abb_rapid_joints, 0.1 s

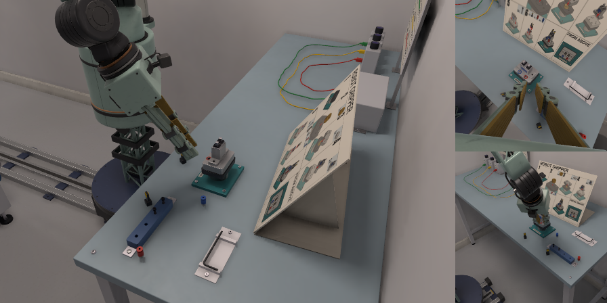R joints 54 38 114 51 38 49, 580 -471 133, 41 26 -88, 55 -84 0, 26. Torso joints 159. Camera 928 -1038 629, -31 73 -61, 91 41 2
MoveAbsJ [53.6,37.9,114.0,51.2,38.3,49.3], vmax, fine, tool0;
g_MoveTo 26.4;
Set_torso [158.9];

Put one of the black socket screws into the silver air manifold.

MoveAbsJ [51.9,39.5,107.5,34.2,41.1,54.1], vmax, fine, tool0;
